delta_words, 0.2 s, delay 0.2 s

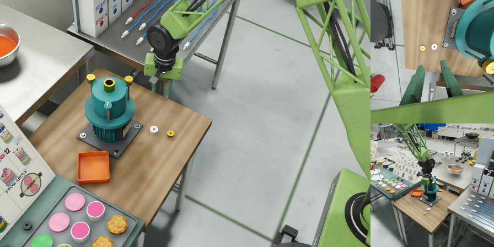R 44 971 885, 0 100 0, -100 0 8, 36. Base. Camera 1190, 10 78 62, 99 -12 0

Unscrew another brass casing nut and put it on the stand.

R left 51 up 41 away 11 cw 17 B500500500
